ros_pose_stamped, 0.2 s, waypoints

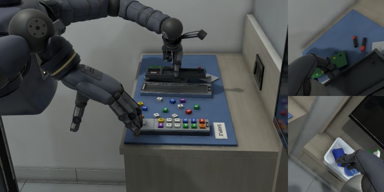R 319 -347 260, 0 0 -100, 100 0 0, 96, tips 15 -12 123, 21 106 124, 4 106 125, -13 107 122, -28 104 102. L 514 349 63, 0 0 -100, -10 -99 0, 57, tips 15 -9 124, 23 -81 125, 7 -81 125, -10 -42 57, -22 -41 51. Base. Camera 403 -959 643, -1 89 -47, 100 0 -3
right_pose: {position: {x: 0.3189, y: -0.3468, z: 0.2601}, orientation: {x: -0.707, y: -0.707, z: 0.001, w: 0.000}}
right_gripper: {position: 0.0960}
right_thumb: {thumb_x: 0.0150, thumb_y: -0.0120, thumb_z: 0.1231}
right_index: {index_x: 0.0211, index_y: 0.1057, index_z: 0.1242}
right_middle: {middle_x: 0.0040, middle_y: 0.1063, middle_z: 0.1253}
right_ring: {ring_x: -0.0125, ring_y: 0.1067, ring_z: 0.1216}
right_little: {little_x: -0.0281, little_y: 0.1044, little_z: 0.1022}
left_pose: {position: {x: 0.5138, y: 0.3492, z: 0.0635}, orientation: {x: -0.999, y: 0.050, z: -0.002, w: 0.001}}
left_gripper: {position: 0.0565}
left_thumb: {thumb_x: 0.0150, thumb_y: -0.0094, thumb_z: 0.1243}
left_index: {index_x: 0.0235, index_y: -0.0807, index_z: 0.1252}
left_middle: {middle_x: 0.0066, middle_y: -0.0811, middle_z: 0.1249}
left_ring: {ring_x: -0.0102, ring_y: -0.0416, ring_z: 0.0565}
left_little: {little_x: -0.0217, little_y: -0.0413, little_z: 0.0513}
base: {forward: 0.0000, left: 0.0000, turn_left: 0.000}

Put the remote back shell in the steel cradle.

right_pose: {position: {x: 0.3188, y: -0.3468, z: 0.2600}, orientation: {x: -0.707, y: -0.707, z: 0.000, w: 0.000}}
left_pose: {position: {x: 0.5121, y: 0.3003, z: 0.0624}, orientation: {x: -0.998, y: 0.064, z: 0.000, w: 0.000}}
left_gripper: {position: 0.0418}
left_thumb: {thumb_x: 0.0163, thumb_y: -0.0316, thumb_z: 0.1216}
left_index: {index_x: 0.0225, index_y: -0.0685, index_z: 0.1235}
left_middle: {middle_x: 0.0063, middle_y: -0.0698, middle_z: 0.1224}
left_ring: {ring_x: -0.0100, ring_y: -0.0434, ring_z: 0.0557}
left_little: {little_x: -0.0214, little_y: -0.0417, little_z: 0.0508}
base: {forward: -0.0002, left: 0.0000, turn_left: 0.000}
